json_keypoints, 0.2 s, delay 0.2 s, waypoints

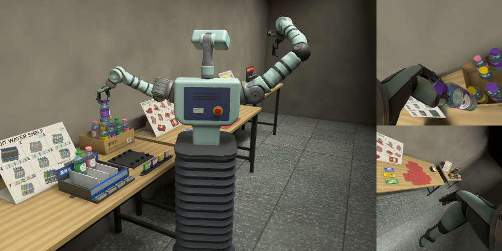R 382 -409 612, 0 0 -100, 100 0 0, 81, tips 13 -10 103, 18 89 104, 3 90 105. L 219 627 331, 0 1 -100, 8 -100 -1, 21, tips 12 -19 104, 18 -53 106, 3 -52 105. Base. Camera -1565 -8 759, 95 6 -30, 7 -100 0
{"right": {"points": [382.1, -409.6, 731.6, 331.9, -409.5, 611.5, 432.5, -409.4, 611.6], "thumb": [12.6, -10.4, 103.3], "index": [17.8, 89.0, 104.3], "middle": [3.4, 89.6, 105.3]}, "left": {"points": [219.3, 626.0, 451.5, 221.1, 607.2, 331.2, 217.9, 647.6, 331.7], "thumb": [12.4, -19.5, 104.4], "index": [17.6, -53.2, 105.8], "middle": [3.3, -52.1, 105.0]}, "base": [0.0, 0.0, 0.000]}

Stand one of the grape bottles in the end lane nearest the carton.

{"right": {"points": [383.1, -408.9, 732.1, 332.7, -408.8, 612.2, 433.3, -408.8, 612.0], "thumb": [12.6, -10.3, 103.3]}, "left": {"points": [130.8, 610.4, 441.5, 128.5, 598.4, 321.4, 132.3, 624.3, 321.6], "thumb": [13.3, -26.8, 103.3], "index": [17.2, -46.7, 103.9], "middle": [3.5, -50.9, 105.4]}, "base": [0.2, 0.2, 0.000]}
